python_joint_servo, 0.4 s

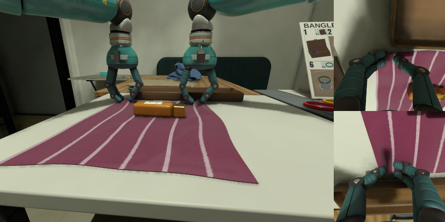R joints 115 54 -79 80 94 -87 -26, 601 -147 17, -1 0 -100, 22 98 -1, 16, tips 0 -16 145, 12 16 146, -12 17 146. L joints 113 34 -66 56 -97 94 -56, 646 68 17, -1 0 -100, -21 -98 0, 16, tips 0 17 146, 12 -16 146, -12 -16 146. Torso joints 334. Base. Head -6 18. Camera 181 -10 118, 95 -10 -31, -11 -99 0
right.servo_j([2.004, 0.940, -1.371, 1.396, 1.644, -1.512, -0.451])
right.gripper.move(0.016)
right.move_thumb(0.000, -0.016, 0.145)
right.move_index(0.012, 0.016, 0.146)
right.move_middle(-0.012, 0.017, 0.146)
left.servo_j([1.975, 0.599, -1.156, 0.980, -1.691, 1.644, -0.978])
left.gripper.move(0.016)
left.move_thumb(0.000, 0.017, 0.146)
left.move_index(0.012, -0.016, 0.146)
left.move_middle(-0.012, -0.016, 0.146)
torso.move(0.334)
base.move(0.000, 0.000, 0.000)
head.move(-0.109, 0.313)

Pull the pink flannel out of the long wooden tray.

right.servo_j([2.003, 0.917, -1.372, 1.377, 1.640, -1.510, -0.448])
right.gripper.move(0.006)
right.move_thumb(0.000, -0.011, 0.146)
right.move_index(0.012, 0.010, 0.147)
right.move_middle(-0.012, 0.011, 0.147)
left.servo_j([1.977, 0.580, -1.161, 0.966, -1.695, 1.643, -0.973])
left.gripper.move(0.004)
left.move_thumb(0.000, 0.010, 0.145)
left.move_index(0.012, -0.010, 0.146)
left.move_middle(-0.012, -0.010, 0.146)
